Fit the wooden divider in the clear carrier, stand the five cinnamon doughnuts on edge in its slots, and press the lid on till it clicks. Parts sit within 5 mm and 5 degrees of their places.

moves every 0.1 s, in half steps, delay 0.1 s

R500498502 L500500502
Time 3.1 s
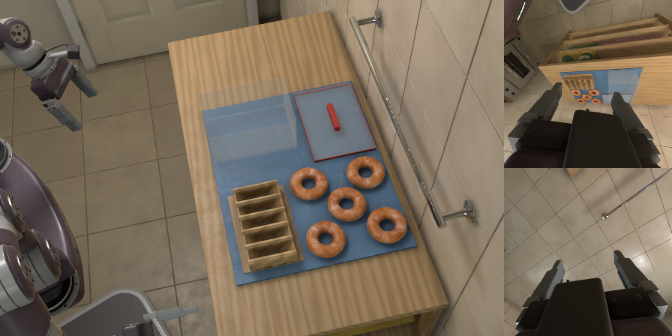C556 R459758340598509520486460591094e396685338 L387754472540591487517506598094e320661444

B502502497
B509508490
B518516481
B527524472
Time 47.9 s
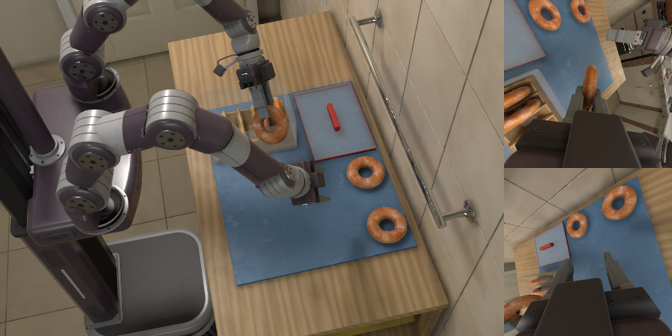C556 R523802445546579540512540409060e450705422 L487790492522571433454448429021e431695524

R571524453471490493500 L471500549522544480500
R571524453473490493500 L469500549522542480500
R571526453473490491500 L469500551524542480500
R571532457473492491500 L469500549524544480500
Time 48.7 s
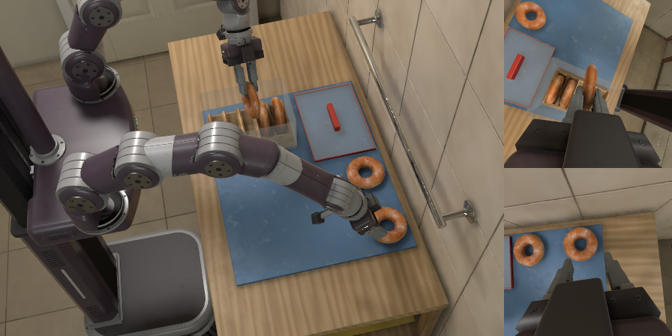C556 R553817427547587516528503404060e468727420 L476791513508586450407488464021e424690529

R518534506 L483500528513522489500
R512520505 L488498517509514493500
L493498507
hold
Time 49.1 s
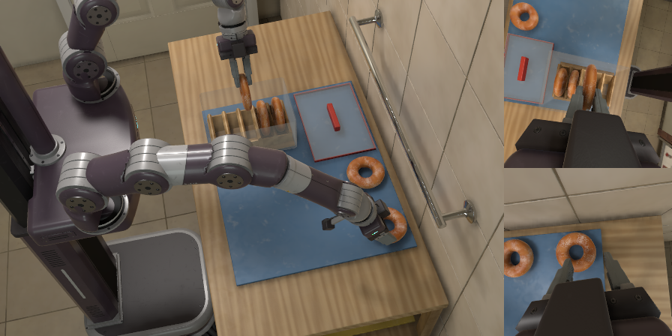C556 R558825427548587514528501404060e472738421 L472791520507590458402499481021e422689530

hold
hold
R506520503498500498497 L498520502500502500500
R516540506 L498544502
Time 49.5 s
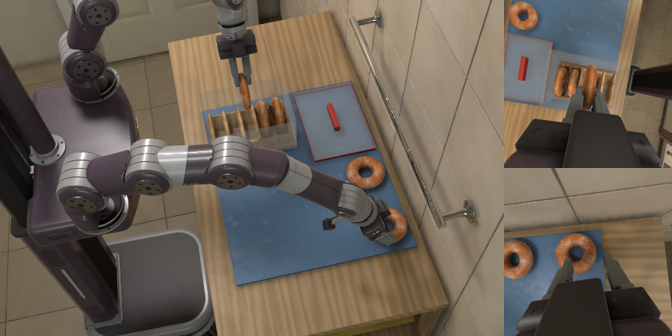C556 R559826428548586514528500404056e472740421 L472793520507590458402499481021e423690530

R521544508498500500497 L502564502502502500500
R523540508 L500574500
R519534508500500498497 L498572500500500498500
R514528505 L496562500
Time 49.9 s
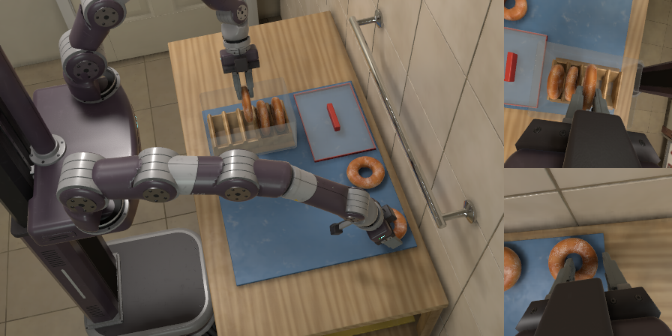C556 R563835429548587513528500404050e474751422 L473806520506591458402498483021e429696532

R506514503500500498497 L496552502
L496548502
R498496500500500500497 L498542500
L498536500
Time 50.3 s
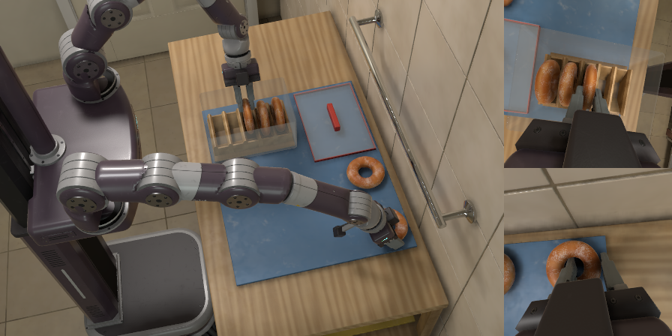C556 R565838430548586514528500404044e474760423 L472818520507590458402499482021e436704534

R498498500500500500497 L498520500
hold
R496498500500500498497 L498498500
hold
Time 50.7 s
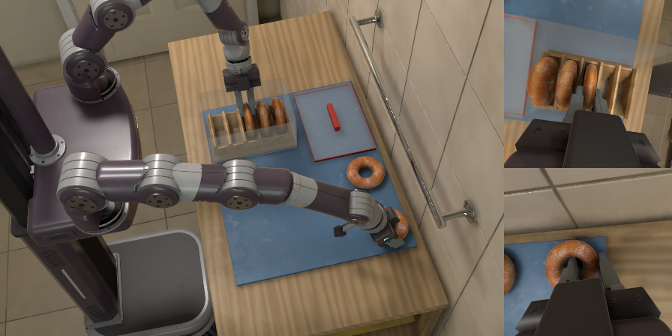C556 R565838430548587514528500404041e473761423 L472822520507591458402499482021e438707535

R496498500500500500500
hold
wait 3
R496498500500500500497
R494496499
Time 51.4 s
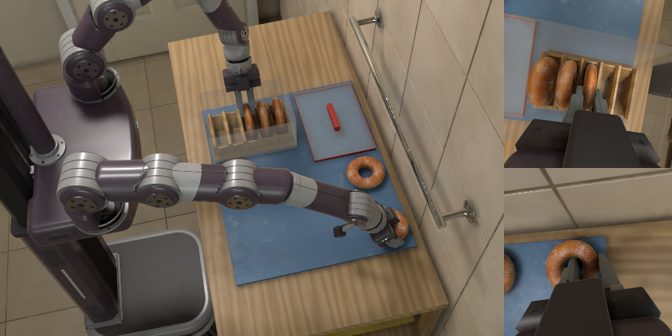C556 R565838430548586514528500404040e473760422 L472822520507591458402499482021e438707535

hold
hold
hold
hold
hold
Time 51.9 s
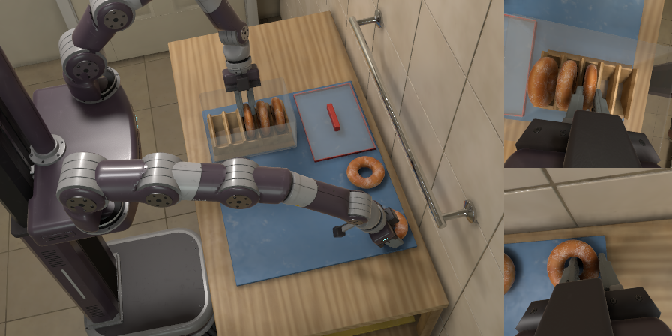C556 R565838429548587514528500404039e474759422 L473822520507591458402499482021e438707535

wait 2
L498498500500500500514
L498498500500500500510
R498498502500500500497
hold
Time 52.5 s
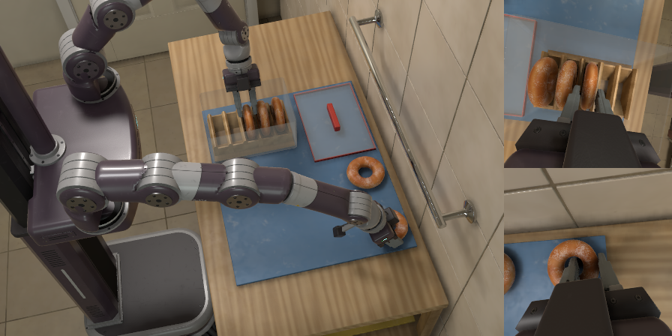C556 R565838430548587514528500404038e473760423 L473822520507591458402499482031e438707535

R496494500 L498496502
R496474500 L495476510
R496450500 L494450516
R490424503502500498500 L495424512500498500500
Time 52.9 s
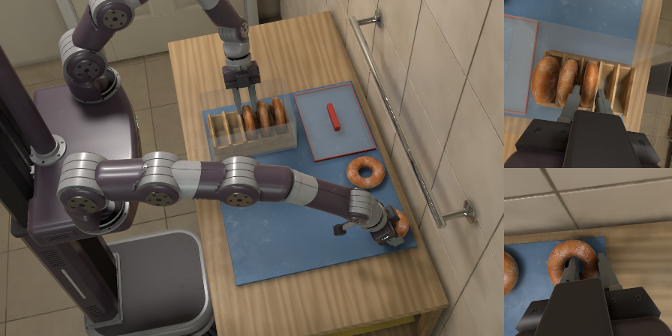C556 R565833430548586514528500404038e474754423 L472817522507591458402499482031e435704535

R483410506504502500500 L498408502498496502500
R464414519510504501500 L506416482491482509500
R442430534520508504500 L516436465482468516500
R425450547526510505500 L521456454478460520500
